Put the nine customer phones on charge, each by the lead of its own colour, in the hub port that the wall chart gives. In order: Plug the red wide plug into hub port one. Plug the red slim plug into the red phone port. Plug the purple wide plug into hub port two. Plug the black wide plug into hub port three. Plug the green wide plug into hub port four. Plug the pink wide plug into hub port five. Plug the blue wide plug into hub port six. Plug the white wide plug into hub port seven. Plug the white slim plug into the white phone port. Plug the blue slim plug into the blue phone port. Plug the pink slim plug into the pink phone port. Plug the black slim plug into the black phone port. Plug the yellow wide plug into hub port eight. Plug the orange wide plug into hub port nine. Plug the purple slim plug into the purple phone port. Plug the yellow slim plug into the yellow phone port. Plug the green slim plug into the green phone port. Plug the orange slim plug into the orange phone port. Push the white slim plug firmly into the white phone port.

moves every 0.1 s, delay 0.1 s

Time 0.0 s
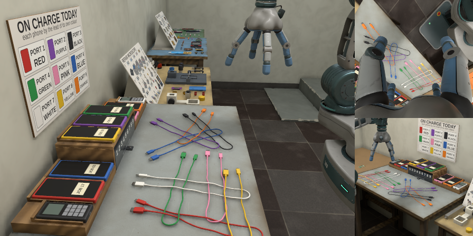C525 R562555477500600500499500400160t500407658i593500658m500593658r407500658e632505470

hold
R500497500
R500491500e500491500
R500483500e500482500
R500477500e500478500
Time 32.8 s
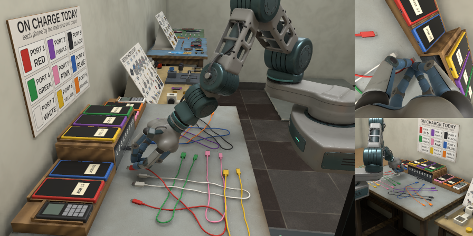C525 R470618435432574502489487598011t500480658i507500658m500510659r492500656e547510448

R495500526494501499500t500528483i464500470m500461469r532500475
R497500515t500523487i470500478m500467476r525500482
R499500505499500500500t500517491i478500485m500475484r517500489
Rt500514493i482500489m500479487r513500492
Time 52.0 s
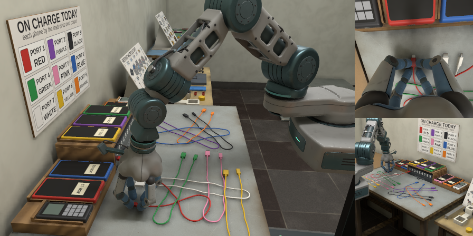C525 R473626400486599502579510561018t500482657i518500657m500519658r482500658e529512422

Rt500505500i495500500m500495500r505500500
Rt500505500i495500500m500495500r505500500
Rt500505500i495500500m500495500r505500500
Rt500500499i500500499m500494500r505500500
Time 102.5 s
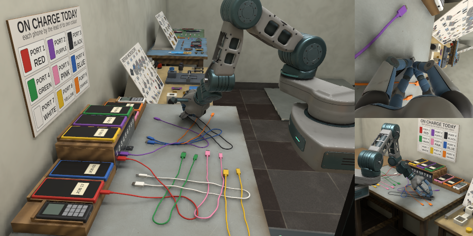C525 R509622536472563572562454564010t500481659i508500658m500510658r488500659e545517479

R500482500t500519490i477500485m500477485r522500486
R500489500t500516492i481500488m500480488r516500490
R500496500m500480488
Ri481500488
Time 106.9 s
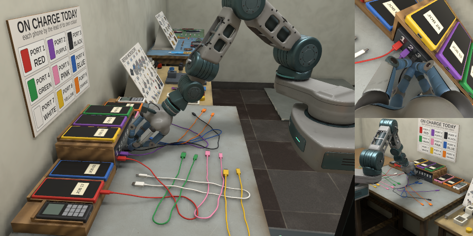C525 R463619460429570492497508600012t500480659i507500657m500511658r493500656e545511474

hold
R497499500
R496499500
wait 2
R495499500
hold
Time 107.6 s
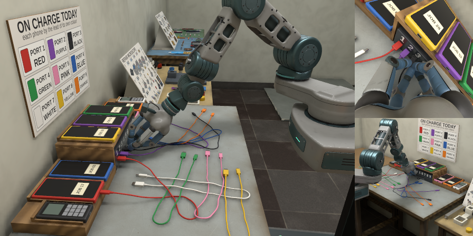C525 R463619460429570492497508600011t500480659i507500657m500510658r493500656e545511474

R494499500
R494499500
R494499500
hold
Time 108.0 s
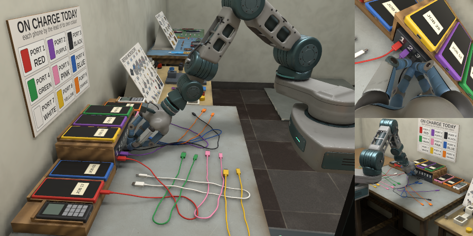C525 R462619460430571492497508600011t500480659i507500657m500510658r493500656e545511475

hold
R494500501
R493500501
hold
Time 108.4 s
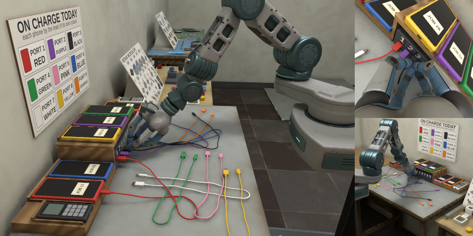C525 R462619460430571491496508600011t500480659i507500657m500510658r493500656e544512475

R492499501
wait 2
R492498501
R491498501
hold
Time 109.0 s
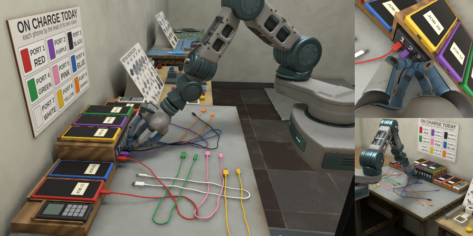C525 R462619460430571491496509600011t500480659i507500657m500510658r493500656e544512475

hold
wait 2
R493499501
hold
R495499500
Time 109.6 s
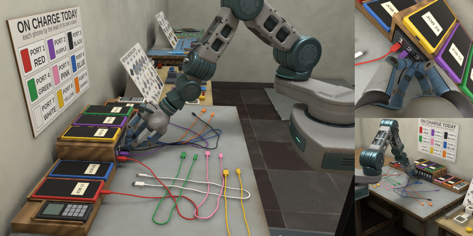C525 R461619460430571491496509600011t500480659i507500657m500510658r493500656e544512475

R498499500i465500471m500462470r532500475
R498499500500501502500t500522487i475500480m500472479r522500483
R498498500500501503500t500509495i497500494m500493493r502500496
R497497499500501505500t500500498i513500499m500509498r487500501
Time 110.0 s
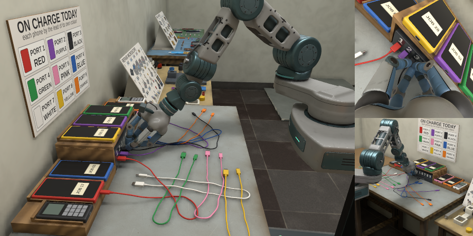C525 R461619460429570492497508600012t500480659i507500657m500511658r493500656e544512475

R498495499500501507500t500499499i514500501m500510500r485500503
R499494498501500508500t500499499r484500503
R502495497501500507500r488500502
R505493498500500505500t500499500i504500501r491500501
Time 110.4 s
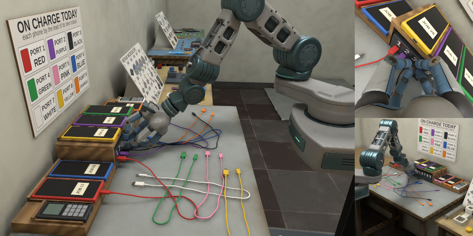C525 R460617460423564492496507600021t500479657i518500657m500519657r481500657e544513473

R509490499i504500501r498500501
R512486500i502500500m500501500r503500500
R514484499r505500500
R509490499
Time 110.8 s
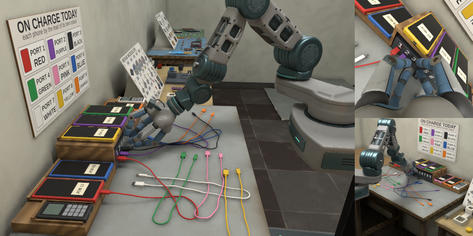C525 R464612460421560492496507600023t500479657i522500658m500521658r474500658e548510472

R503497500i499500500
hold
hold
R504498498502505499500m500499500r501500500
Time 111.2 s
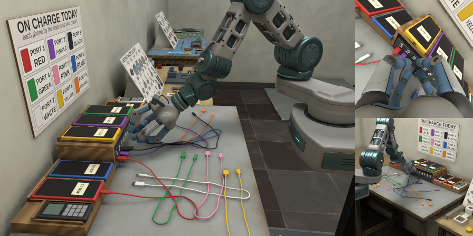C525 R466610459421560492496507600024t500479657i522500657m500521658r478500658e551507472

R509496496504509499500t500503499i495500498m500494498r506500498
R513494493505513498500t500499500i499500500m500499500r501500500
R515493494506517498500t500501500
R516494493506519498500e510502465
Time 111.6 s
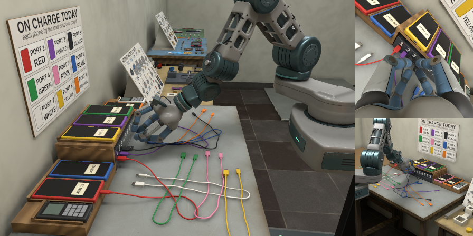C525 R470609458422562504507503600019t500480657i519500657m500518657r481500657e553506465

R516495492506519497500e508506468
R517496493507519497500
R517498493507518497500
R516501492506518496500
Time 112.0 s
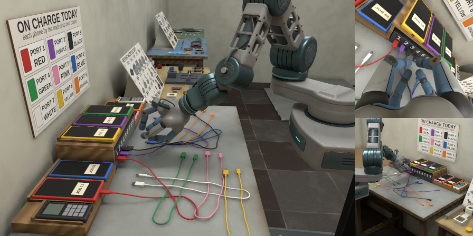C525 R477606457429564529533494594021t500480657i520500657m500520657r480500658e556507452

R516501493505519495500
R516502494505519495500
R516503493505519495500
R516503493505518494500
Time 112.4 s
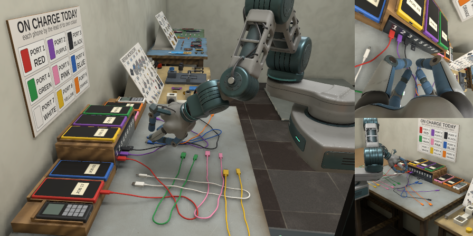C525 R484607454444565551556485581021t500480657i520500657m500520658r480500658e554511440

R516504493505518494500
R516505494504518494500
R516505494503518494500
R516505494503518493500
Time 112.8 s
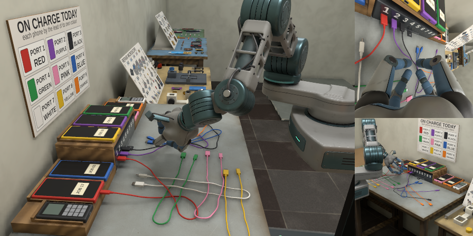C525 R491609452465565567573474563021t500480657i520500657m500520658r480500658e549516430

R516507494503518493500
R515509494502518493500
R515510495502518493500
R515512496502518493500
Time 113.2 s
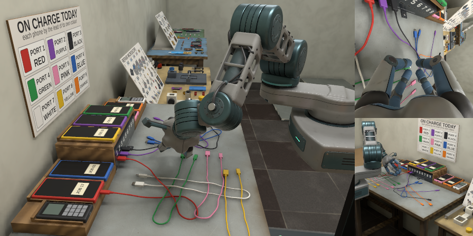C525 R499611449491565576584465541021t500480657i520500657m500520658r480500658e542523422

R515513496501517494500
R512511497500513495500
R509507498500510496500
R505504498500506497500
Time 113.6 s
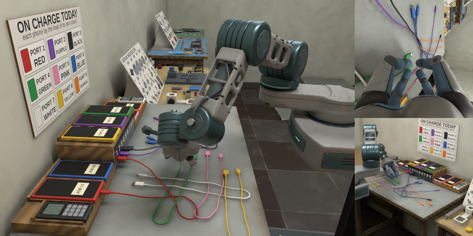C525 R506616448515563576588456519021t500480657i520500657m500520658r480500658e535530418

hold
hold
hold
hold
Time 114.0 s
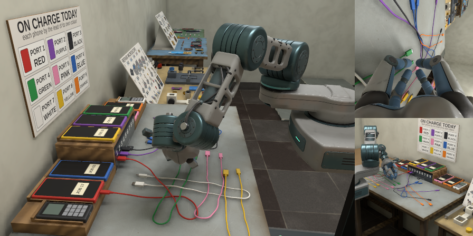C525 R507617447521563575588454515021t500480657i520500657m500520658r480500658e534532417

R497502510500501500500
R494505519500502501500
R493506520500502501500
R494505514499502500500
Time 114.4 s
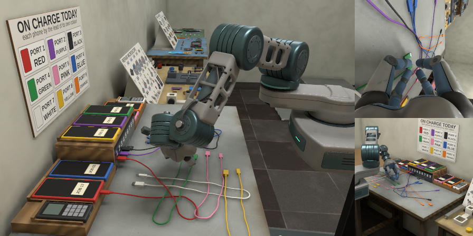C525 R505619452522563575588454513021t500480657i520500657m500520658r480500658e532532419

R496505509
R498506506
R499506503
R500507501
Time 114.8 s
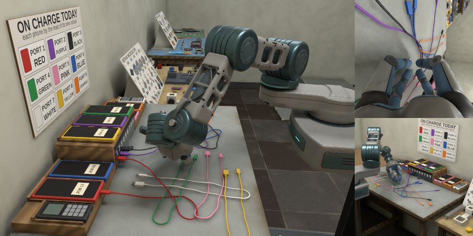C525 R504621456523563574588454512021t500480657i520500657m500520658r480500658e530534423

R500507500
R500506500t500504500i496500500m500495500r505500500
R500504500
R500502500t500504500i495500500m500495500r505500500
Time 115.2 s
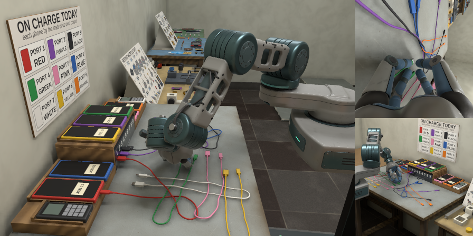C525 R504624456523563574588454512018t500481657i519500657m500518658r481500658e530536422

Rt500500501i495500500m500495500r506500500
R500502501i495500500m500495500r507500499
Ri495500500m500495500r507500499
Ri495500500m500495500r508500499
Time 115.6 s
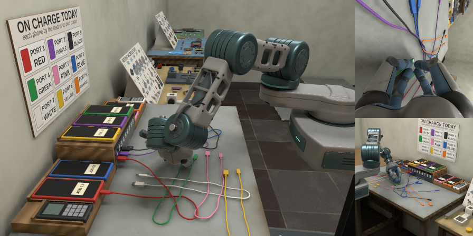C525 R504624456523563574588455512012t500482658i513500657m500513658r483500659e530536422

Rt500500499i495500500m500494500r509500498
Ri494500500m500494499r510500498
R500500502t500506497i492500496m500492495r511500494
R500497502t500516492i478500486m500478485r523500485
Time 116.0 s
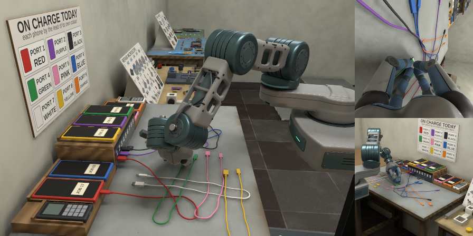C525 R504624455523563574588455512011t500481658i511500659m500511659r487500660e530536422

R500492501t500525486i467500474m500466473r535500473
R500486500t500523488i472500479m500470479r531500478
R500483500t500518492i481500488m500479487r521500487
R500483500t500516493i484500490m500482489r517500490
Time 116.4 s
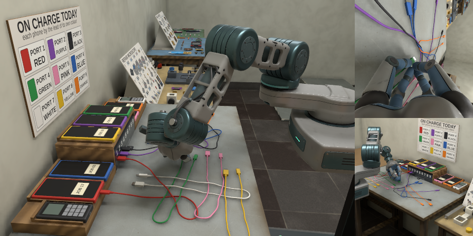C525 R504620456523564574588455512010t500480658i508500657m500509658r490500657e530533423

R500488500
R501496500501500500500t500516492r518500489
hold
R500500500
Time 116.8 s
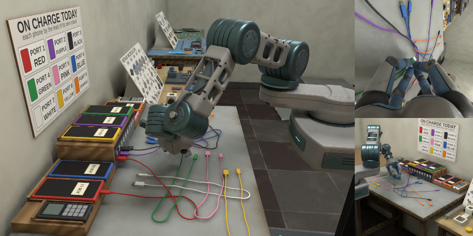C525 R504616456523563574588454512010t500480659i509500657m500510658r490500657e531530423

R499499500
R497497501500496501500
R494495502499491501500
R492493503499486502500
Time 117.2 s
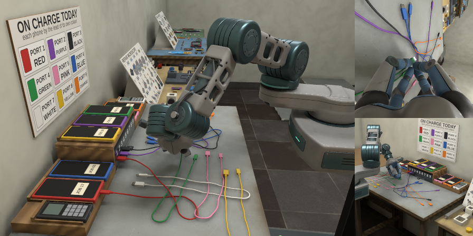C525 R503615456519563575588455515010t500480659i509500657m500510658r490500657e531529423

R490492504498484502500
R489492504498483502500
R488493504498482503500t500517491i482500488m500480487r520500488
R488494504498482503500t500516492i484500489m500481488r518500489
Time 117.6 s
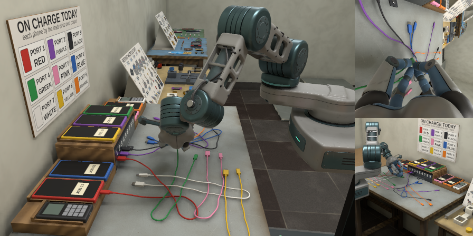C525 R498612458499566576583458537010t500480659i509500657m500510658r490500657e537523426

R489495504498482502500
R488497504498482502500i484500490m500481489
R488498504497482502500
R489499504497482501500
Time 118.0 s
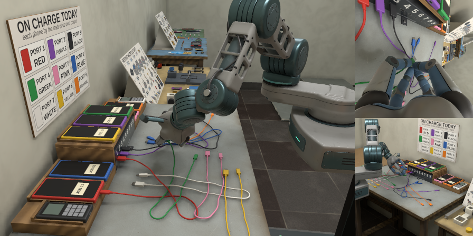C525 R492610459477567570571462559010t500480659i509500657m500510658r490500657e544517432

R489499505497482501500t500518490i480500487m500478486r521500486
R488499505497482501500t500517492i482500489m500480488r520500488
R488500505497483501500t500520490i478500486m500476485r523500485
R488501505497483501500t500522488i475500483m500473481r526500482
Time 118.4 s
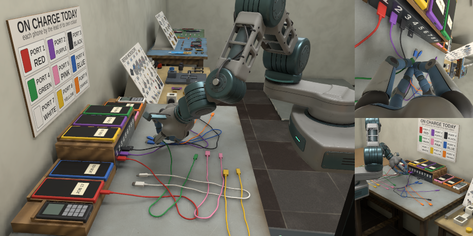C525 R487610461459570559553466578010t500480659i509500657m500510658r490500657e548512440

R488501504497482501500t500524486i472500480m500470478r529500479
R488501505497482501500t500527484i469500476m500467474r532500475
R488502506497482501500t500529482i466500473m500464471r535500472
R488503505496482500500
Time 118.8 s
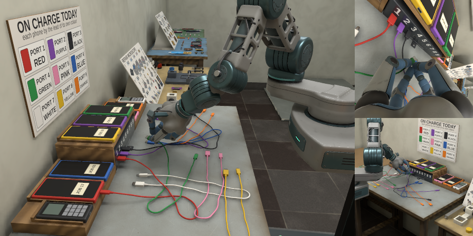C525 R481611463444571543531470590010t500480659i508500656m500509657r491500657e551508448

R488504505496482500500r534500473
R488506505497482500500
R488507506497482499500e499501529
R488509506497483499500
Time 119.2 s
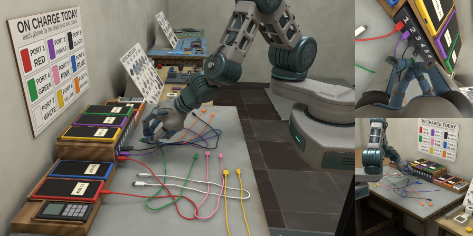C525 R475613464435573524506474596010t500480659i508500656m500509657r491500656e551506458

R488508506497483499500
R489507504497486499500
R492505503498490500500
R496503502499494500500
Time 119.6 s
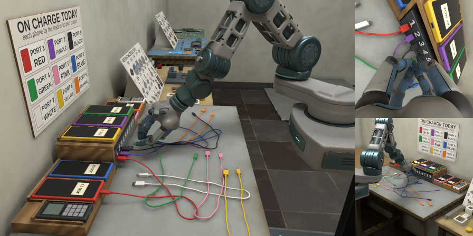C525 R471616465433574507485478596010t500480659i508500656m500509657r491500656e550507469

R499501501t500527484i470500477m500467475r531500476
Rt500522488i477500484m500474482r524500483
R500500501499500500500t500516492i485500490m500482489r516500490
hold
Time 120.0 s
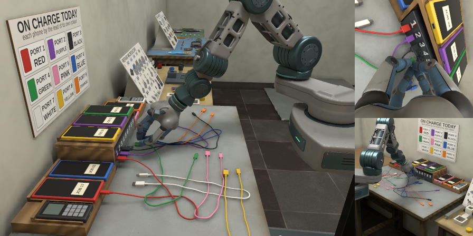C525 R470617465433574504481478596011t500480659i508500656m500510657r491500657e549507472

R500500500
Ri484500490
hold
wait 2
R492502502494504499500
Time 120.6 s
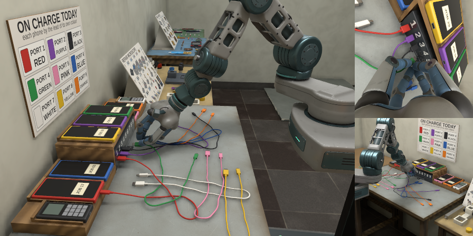C525 R470617465433574503481479596011t500480659i508500656m500510658r491500657e549507472

R484504503488507498500
R483503504489505499500t500517491i482500489m500479487r519500488
R488501502493503500500
R493500501t500516492i484500490m500481489r517500490
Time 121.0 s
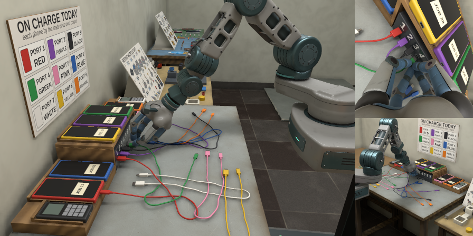C525 R464618467434575498488492599011t500480659i508500656m500510657r491500657e547509475

hold
R498500500499500500500
R498499500
hold
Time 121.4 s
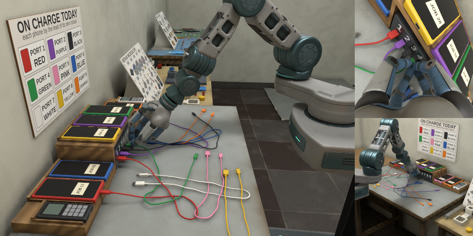C525 R463618467434575497489494599011t500480659i508500656m500510658r491500657e545510476

R497500500t500518491i480500488m500477486r521500487
Rt500521489i477500485m500474483r524500484
R497500500t500523487i474500482m500471480r527500481
Rt500526485i471500478m500468476r530500478
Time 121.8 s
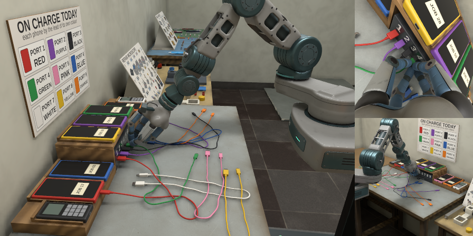C525 R463618467434575497489494599011t500480659i508500656m500510658r491500657e545510477

Rt500528483i468500475m500465473r533500474
Rt500529482i467500474m500463471r534500473
hold
R497499500
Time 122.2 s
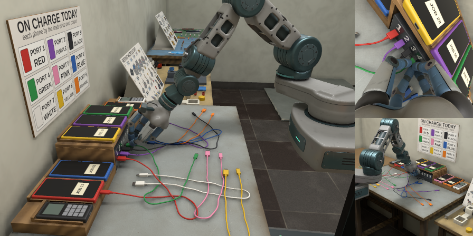C525 R463618467434575497489494599011t500480659i507500656m500510657r491500656e545510477

R496499500
R495499500
R494499500
R493499500
